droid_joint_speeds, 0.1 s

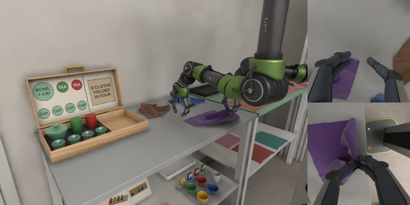R joints -55 -20 118 -34 -75 -122, 298 -19 928, 0 0 -100, -100 1 0, 0, tips 0 -8 146, 12 4 148, -12 4 147. L joints -11 -10 107 -14 -60 -157, 465 171 918, 0 0 -100, 99 15 0, 37, tips 0 28 146, 12 -26 147, -12 -26 147. Torso joints 768. Base. Camera -204 841 1290, 76 -57 -32, -60 -80 -1

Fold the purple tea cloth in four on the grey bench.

[0.00, 0.00, 0.00, 0.00, 0.00, 0.00, 1.00, 0.000, 0.000, 0.000, 0.000, 0.000, 0.000, 0.000, 0.000, 0.000, 0.00, 0.00, 0.00, 0.00, 0.00, 0.00, 0.71, 0.000, 0.000, 0.000, 0.000, 0.000, 0.000, 0.000, 0.000, 0.000, 0.000, 0.000, 0.000, 0.00]
